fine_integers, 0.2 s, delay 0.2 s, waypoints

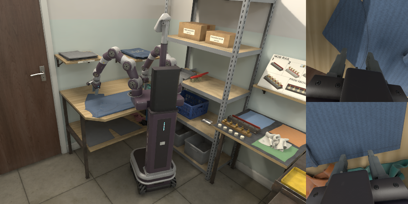R 413 7 872, 8 3 -100, 93 35 9, 50. L 356 508 883, 28 9 -96, -90 -33 -29, 47. Base. Camera -1655 648 1744, 85 -31 -43, -32 -95 6
41324,694,87162,17634,25403,1135,5016,35616,50801,88312,-23686,16576,-2614,4721,0,0,0

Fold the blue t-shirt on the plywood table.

49250,3240,83521,17471,24944,1928,4212,44499,53799,84253,-24949,17495,-1005,4421,19,-3,-3
